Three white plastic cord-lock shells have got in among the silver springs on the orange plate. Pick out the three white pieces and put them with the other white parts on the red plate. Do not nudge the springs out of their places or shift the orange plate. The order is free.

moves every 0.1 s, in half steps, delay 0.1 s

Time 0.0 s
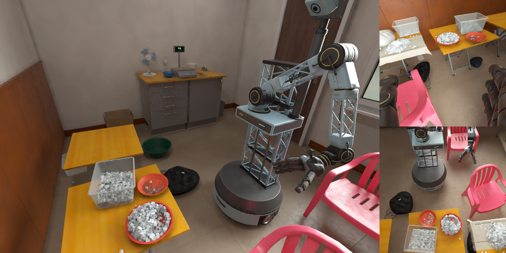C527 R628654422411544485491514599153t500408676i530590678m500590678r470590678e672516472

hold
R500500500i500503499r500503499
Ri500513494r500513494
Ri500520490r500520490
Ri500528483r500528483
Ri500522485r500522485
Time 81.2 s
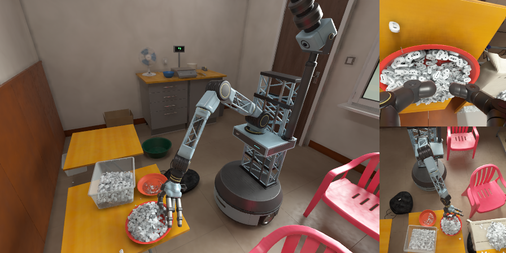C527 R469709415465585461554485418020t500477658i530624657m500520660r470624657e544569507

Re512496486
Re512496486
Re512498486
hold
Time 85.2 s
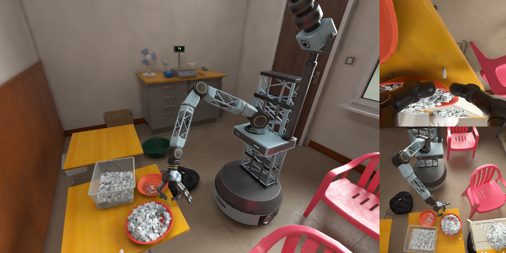C527 R476718441491582443599500485022t500476658i530624657m500521660r470624657e520584557

hold
hold
hold
hold
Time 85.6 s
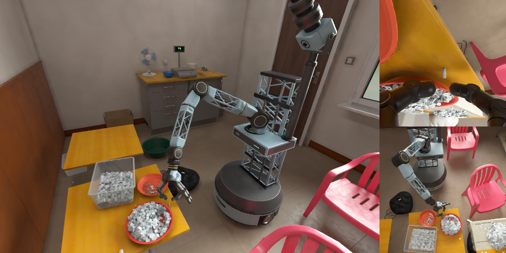C527 R476718441491582443599500485022t500476658i530624657m500521660r470624657e520584557

hold
hold
hold
hold
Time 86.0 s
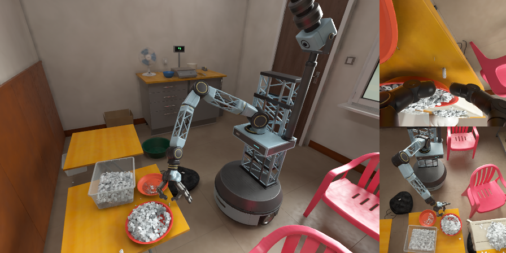C527 R476718441491582443599500485022t500476658i530624657m500521660r470624657e520584557

hold
hold
hold
hold
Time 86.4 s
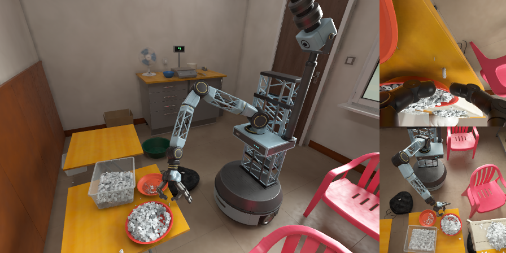C527 R476718441491582443599500485022t500476658i530624657m500521660r470624657e520584557

hold
hold
hold
hold
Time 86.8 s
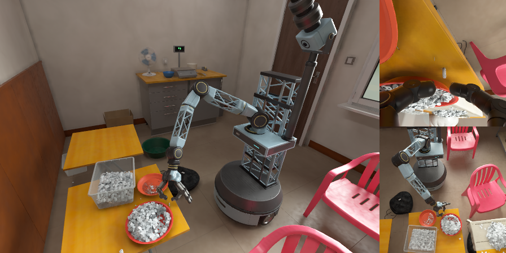C527 R476718441491582443599500485022t500476658i530624657m500521660r470624657e520584557

R502524487t500502500m500498500
R503546476t500505500m500495500
R503548474m500495500
R500526487t500504500m500495500
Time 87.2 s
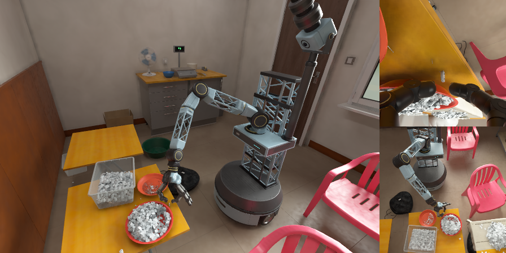C527 R476722438492582443599500486019t500478658i530624657m500519660r470624657e518587554

R501512496t500503500m500495500
R500506500t500503500m500495500
Rt500504500m500495500
R500498500t500504500m500495500
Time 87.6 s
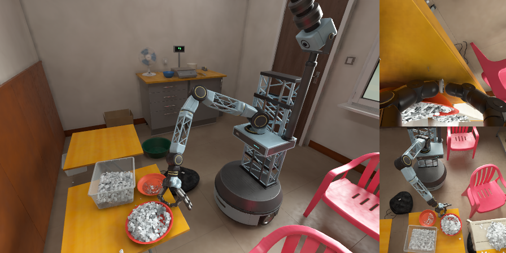C527 R476726437492582443599500485008t500482658i530624657m500513660r470624657e517590552

Rt500504500m500495500
R500500500t500500499m500499499
Rt500501498i500498502m500496497r500498502
R500498500i500495505m500495496r500495505
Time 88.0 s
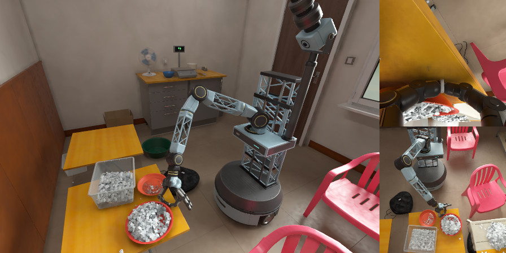C527 R476726437491582443599500485002t500485658i530624657m500510661r470624657e517590552

R501488504t500503498i500493506r500493506
R500474508t500503499i500492506r500492506
R502458512i500492506m500496498r500492506
R501448510i500492506r500492506
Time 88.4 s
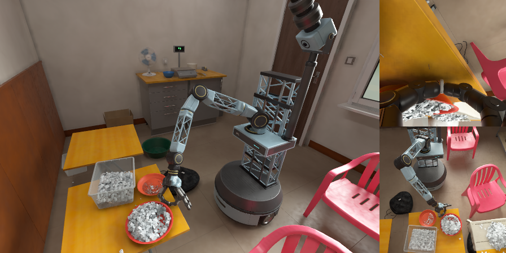C527 R476724437491582443599500485002t500485657i530618663m500509659r470618663e518588553

R501442502501508496500i500492505r500492505
R496440489502518493500i500492505r500492505
R491448471501526489500i500492505r500492505
R485460459501532489500i500493504r500493504
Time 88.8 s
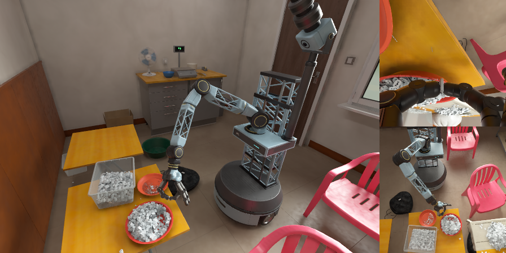C527 R476712438490582444598498479001t500485657i530608669m500509659r470608669e522579553

R476478449502534487500
R475488439502534487500
R472504435502536487500
R472514435503534489500
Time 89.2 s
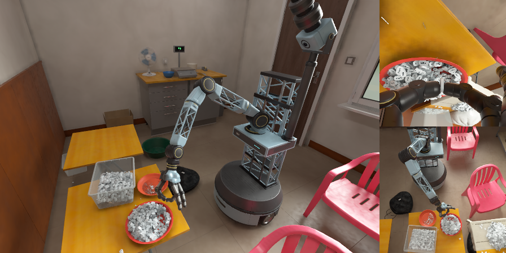C527 R472707428485584447590489458001t500485657i530601673m500509659r470601673e528573539

R477532446502524493500
R481550466501514498500
R488550481
R491538486501504502500
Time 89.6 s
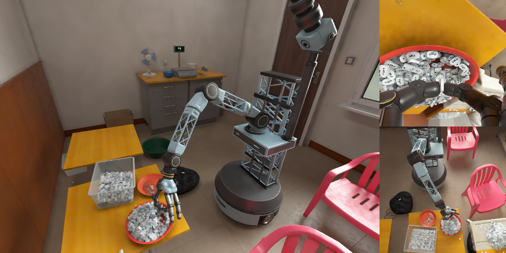C527 R467713418482585451580484442001t500485657i530601673m500509659r470601673e530578523

R496520493
hold
R501500502
hold
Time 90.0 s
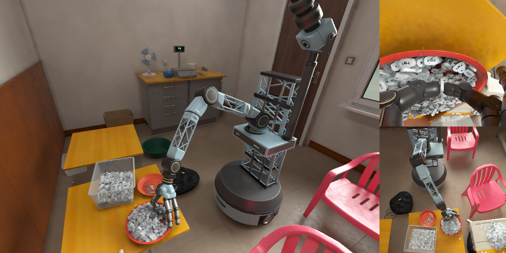C527 R465718416480585452579485441001t500485657i530601673m500509659r470601673e529582519

hold
hold
hold
hold
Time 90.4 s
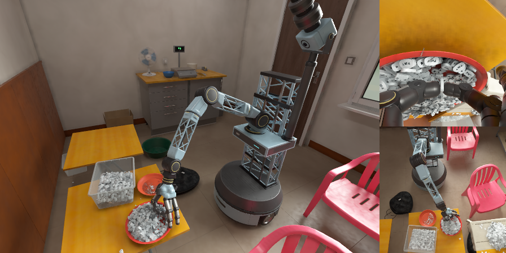C527 R466718416480585452579485441001t500485657i530601673m500509659r470601673e529582519

hold
hold
hold
hold
